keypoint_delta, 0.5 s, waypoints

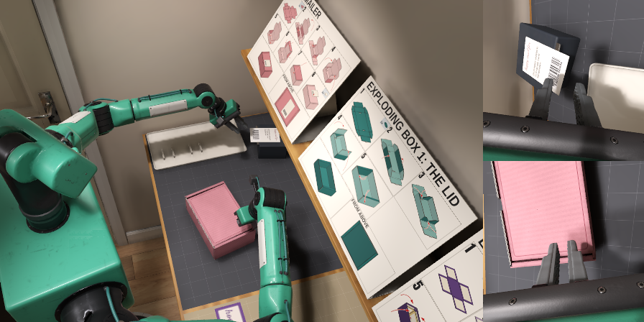R 48 1215 783, -33 91 25, 86 18 48, 12. L 40 1209 1198, 64 77 3, -76 64 -8, 28. Base. Camera 1335, 3 76 65, 100 -4 0

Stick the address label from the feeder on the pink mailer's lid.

R499500501501500499501500499 L484573506565449506541428499
